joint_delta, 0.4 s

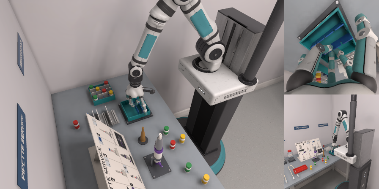R joints 10 28 130 6 20 -16, 457 -59 62, 5 3 -100, 100 0 5, 2, tips 0 -6 145, 90 -29 145, 6 8 148, -6 8 147, -89 -29 145. Torso joints 712. Base. Camera 730 696 947, -27 -65 -71, -92 39 0

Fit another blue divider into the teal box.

R500519496505485495498t500507496i500500500m495495496r508491493l500500500 B500500500
